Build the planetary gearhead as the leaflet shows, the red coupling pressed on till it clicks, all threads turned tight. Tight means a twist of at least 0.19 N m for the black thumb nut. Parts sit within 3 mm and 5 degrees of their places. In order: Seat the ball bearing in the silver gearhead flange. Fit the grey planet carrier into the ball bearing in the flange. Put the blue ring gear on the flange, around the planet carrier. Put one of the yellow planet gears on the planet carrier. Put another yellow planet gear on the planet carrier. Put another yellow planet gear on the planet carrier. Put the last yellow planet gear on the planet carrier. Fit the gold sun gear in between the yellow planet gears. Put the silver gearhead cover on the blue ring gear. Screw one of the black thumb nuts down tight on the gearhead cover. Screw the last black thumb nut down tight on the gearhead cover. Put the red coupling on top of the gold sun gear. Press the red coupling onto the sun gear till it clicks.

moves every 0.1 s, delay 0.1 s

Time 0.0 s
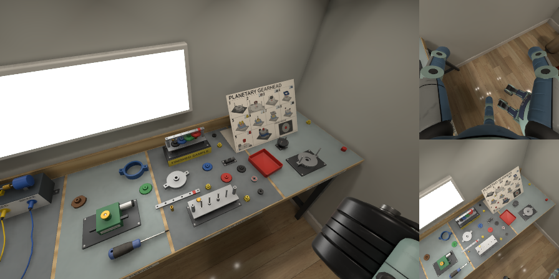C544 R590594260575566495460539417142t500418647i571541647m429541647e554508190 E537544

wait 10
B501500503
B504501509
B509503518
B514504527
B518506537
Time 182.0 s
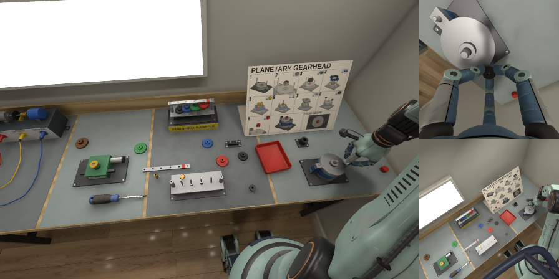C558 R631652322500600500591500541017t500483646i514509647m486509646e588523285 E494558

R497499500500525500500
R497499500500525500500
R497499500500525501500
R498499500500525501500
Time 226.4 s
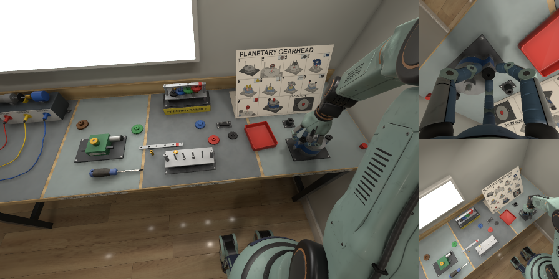C558 R596653346500600500446500584030t500476647i520511646m480511647e572524294 E494558

R500500500500442499500
R500500500500442499500
R500500500499442500500t500505500i496498500m504498500
R500500500499449500500
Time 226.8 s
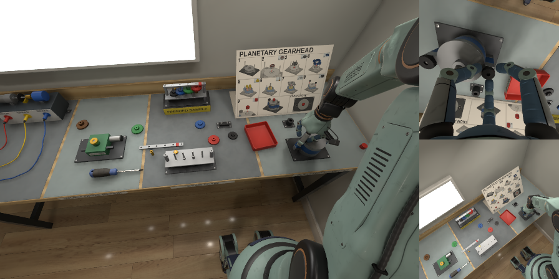C558 R596653346500600500401500510030t500476647i520511646m480511647e572524294 E494558

R500500500500460499500t500505500i496498500m504497500
R500500500501493500500t500500499i496498500m504497500
R499500500500526500500t500499500i500499500m504497500
R500500500500546500500t500502499i499499499m502499499
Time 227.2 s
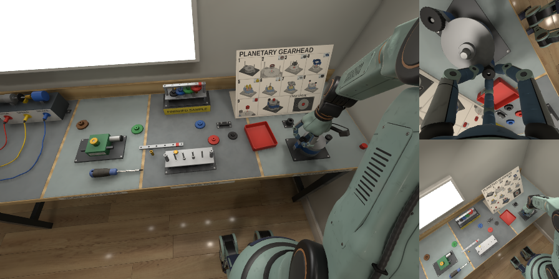C558 R596653346500600500408500462022t500480647i516510647m484509647e572524294 E494558

R500500500500555501500t500508498i494497497m506496497
R500500500500558501500t500512496i488495494m510493494
R500500500500559501500t500513495i486493493m512491492
R499500500500559501500
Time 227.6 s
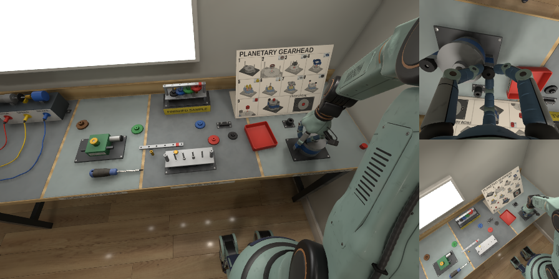C558 R596653346500600500407500538020t500481647i515509646m486509647e572524294 E494558

R499500500500558500500
R499500499500560500500
R499499499501559501500
R500499499501558501500
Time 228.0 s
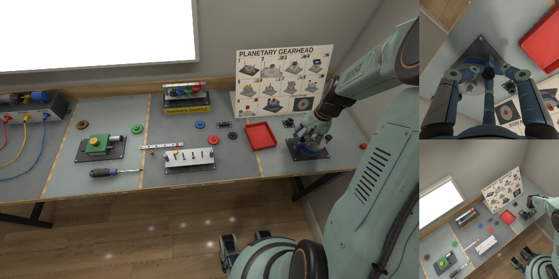C558 R596653346500600500472500596019t500481647i514509646m485509646e572524294 E494558

R499500500500559501500i490493494m514490492
R499499500500559501500
R499499499500558501500
R499500499501559501500
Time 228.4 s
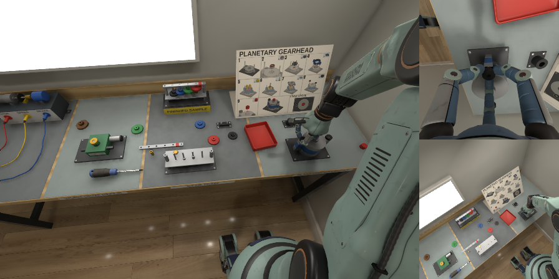C558 R596653346500600500557500582019t500482647i514509646m485509647e572524294 E494558

R499499500501559501500
R499499500500559501500
R499500500500559501500t500510495i488491493m513489492
R498499500500558500500
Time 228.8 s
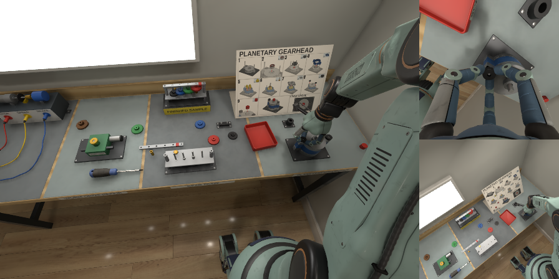C558 R596653346500600500600500507019t500483646i515510646m485510646e572524294 E494558

R498499500500558500500
R499499500501558501500
R499499500501558501500t500507497i490493495m510491494
R499499500500551501500t500503499i497498499m503497499
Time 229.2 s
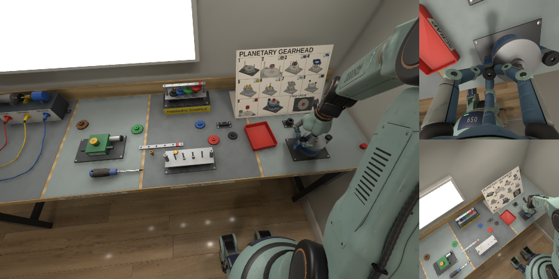C558 R596653346500600500568500427019t500483646i515510646m486510646e572524294 E494558

R498499501500542500500t500499500i501501500m499501500
R499499501500524500500t500497500i502502500m497502500
R499500500500509500500t500496500i502502500m496501500
Ri501502499
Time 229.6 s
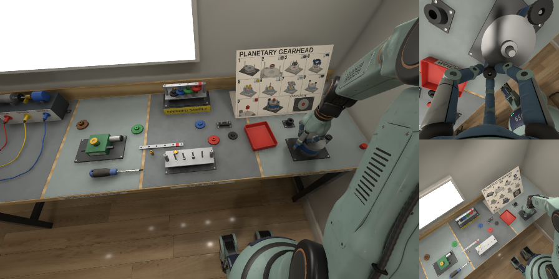C558 R596652346500600500514500401023t500481647i518511647m485511647e572524294 E494558

R500500500m498501500
R500500500500497500500
R500500500500482500500i501500500m499500500
R500500500500466500500m498500500
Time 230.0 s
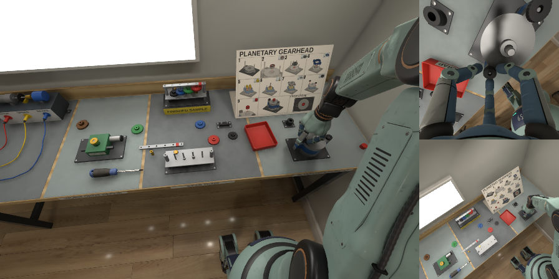C558 R596653346500600500514500401028t500478647i519512646m482512646e572524294 E494558

R500500500500454499500t500499500
R500500500500447499500
R500499500500444500500
R500500500500443500500
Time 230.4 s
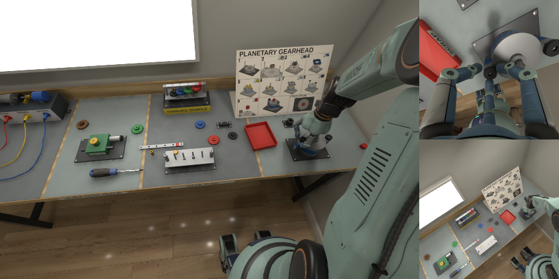C558 R595653346500600500572500430030t500477647i520512646m480512647e572524294 E494558

R500500500500443499500
R500500500500443499500
R500500500499443499500
R500500500499443499500
